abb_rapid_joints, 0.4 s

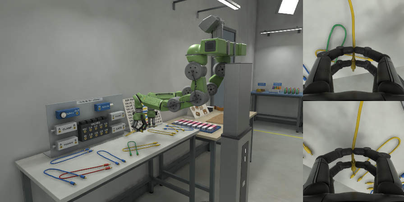R joints -31 28 42 18 33 -106 110, 557 87 79, 0 0 -100, 70 -72 1, 0, tips 19 -8 131, 18 7 131, -18 11 129, -18 -12 130. L joints 9 -9 68 41 44 -124 108, 524 264 98, 0 -1 -100, -29 -96 1, 0, tips 18 7 132, 18 -7 132, -18 -12 131, -18 12 131. Torso joints 817. Base. Camera -544 1364 578, 64 -75 -16, -76 -65 -2
T_ROB_R: MoveAbsJ [-31.1,27.6,42.5,17.8,33.3,-106.2,110.4], vmax, fine, tool0;
T_ROB_R: g_MoveTo 0.0;
T_ROB_R: Set_thumb [18.5,-8.0,130.8];
T_ROB_R: Set_index [18.4,6.9,130.6];
T_ROB_R: Set_middle [-18.4,10.7,129.5];
T_ROB_R: Set_ring [-18.4,-11.7,129.6];
T_ROB_L: MoveAbsJ [8.7,-8.6,68.0,41.0,43.9,-124.4,108.2], vmax, fine, tool0;
T_ROB_L: g_MoveTo 0.0;
T_ROB_L: Set_thumb [18.5,7.4,132.4];
T_ROB_L: Set_index [18.4,-6.8,132.1];
T_ROB_L: Set_middle [-18.4,-11.5,130.6];
T_ROB_L: Set_ring [-18.4,12.3,130.9];
Set_torso [816.6];
Set_base [0.0,0.0,0.0];

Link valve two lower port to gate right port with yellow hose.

T_ROB_R: MoveAbsJ [-30.9,20.1,53.7,22.4,39.8,-118.4,88.2], vmax, fine, tool0;
T_ROB_R: Set_thumb [18.4,12.7,112.8];
T_ROB_R: Set_index [18.4,-23.9,102.4];
T_ROB_R: Set_middle [-18.4,-17.3,105.8];
T_ROB_R: Set_ring [-18.4,18.2,105.8];
T_ROB_L: MoveAbsJ [9.9,-9.5,70.2,43.8,48.5,-131.8,80.6], vmax, fine, tool0;
T_ROB_L: Set_thumb [18.5,-15.5,112.0];
T_ROB_L: Set_index [18.4,26.0,101.0];
T_ROB_L: Set_middle [-18.4,19.4,105.4];
T_ROB_L: Set_ring [-18.4,-18.8,104.7];
Set_torso [815.0];
Set_base [-0.2,0.2,0.0];
